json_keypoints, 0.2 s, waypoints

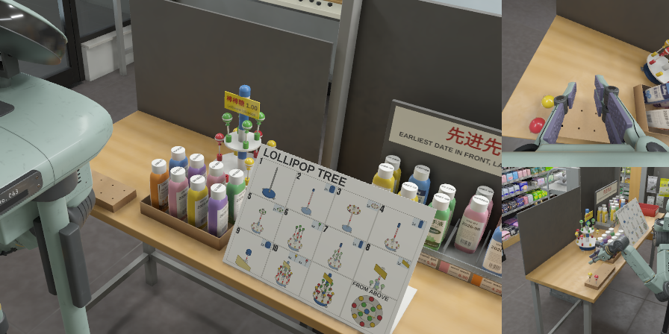R 576 289 144, 74 -12 -66, 9 -96 27, 31. Base. Camera -383 -745 946, 74 39 -55, 49 -87 4
{"arm": {"points": [487.9, 302.5, 224.2, 574.0, 312.9, 137.6, 578.8, 264.1, 151.4]}, "base": [0.0, 0.0, 0.000]}

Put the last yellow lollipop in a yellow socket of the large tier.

{"arm": {"points": [469.6, 347.8, 204.4, 562.9, 359.0, 125.6, 564.9, 309.4, 137.4]}, "base": [-0.1, 0.0, 0.000]}
